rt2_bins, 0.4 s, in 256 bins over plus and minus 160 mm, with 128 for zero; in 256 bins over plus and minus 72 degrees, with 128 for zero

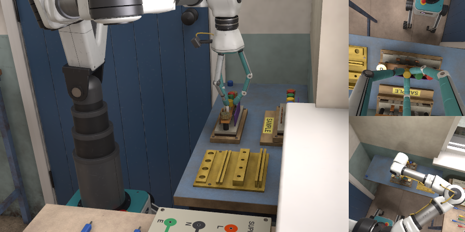R 493 -133 87, 1 1 -100, 38 92 1, 13, tips 0 -12 198, 11 7 199, -12 7 199. Base. Camera 668 -1287 569, -25 88 -41, 97 25 -7

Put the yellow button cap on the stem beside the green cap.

0 129 129 133 128 128 128 231 128 114 132 146 138 135 110 139 136 128 128 128
